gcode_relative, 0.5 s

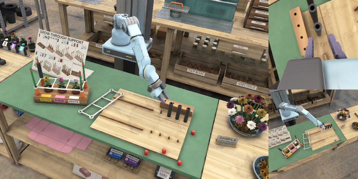R 591 556 127, 8 73 -68, 99 -13 -1, 38. Base. Camera 1702 762 1064, -73 -27 -63, -39 92 5

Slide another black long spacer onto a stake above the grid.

G91 G1 X4.7 Y22.6 Z-20.9 A-0.4 B-0.8 C0.0 S37.5
